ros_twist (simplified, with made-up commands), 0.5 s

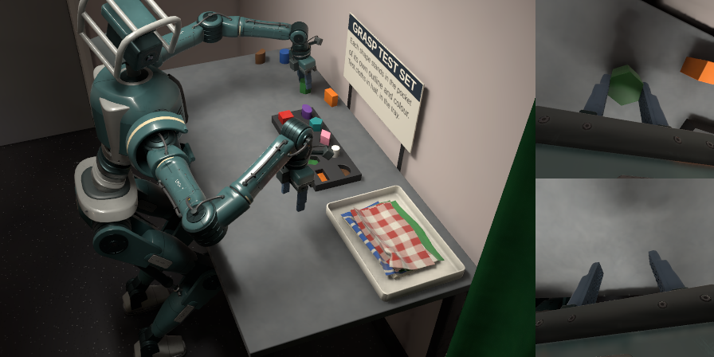R 336 -438 164, -1 2 -100, 17 -99 -2, 65. L 653 245 38, 16 3 -99, 15 -99 0, 39. Base. Camera -117 -1516 1247, 25 71 -66, 94 -33 0

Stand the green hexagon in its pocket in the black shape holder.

right_twist: {linear: {x: 0.000, y: 0.000, z: 0.000}, angular: {x: 0.00, y: 0.00, z: 0.00}}
right_gripper: {position: 0.065}
left_twist: {linear: {x: 0.000, y: 0.000, z: 0.026}, angular: {x: 0.00, y: 0.00, z: 0.00}}
left_gripper: {position: 0.029}
cmd_vel: {linear: {x: 0.000, y: 0.000}, angular: {z: 0.000}}
